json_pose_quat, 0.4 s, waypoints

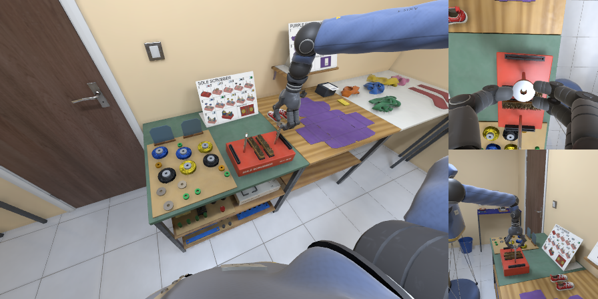R 681 -429 970, 0 0 -100, -99 -13 0, 33, tips 0 -29 159, 15 26 161, -15 27 160. Head -12 47. Camera 134 -24 1453, 67 -14 -73, -21 -98 0
{"arm": {"position": [0.681, -0.429, 0.970], "rotation": [0.002, -0.751, 0.661, 0.000], "gripper": 0.033, "thumb": [0.000, -0.029, 0.159], "index": [0.015, 0.026, 0.161], "middle": [-0.015, 0.027, 0.160]}, "head": [-0.209, 0.819]}

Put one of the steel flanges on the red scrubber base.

{"arm": {"position": [0.681, -0.429, 0.960], "gripper": 0.019, "thumb": [0.000, -0.020, 0.155], "index": [0.015, 0.018, 0.158], "middle": [-0.015, 0.019, 0.157]}}
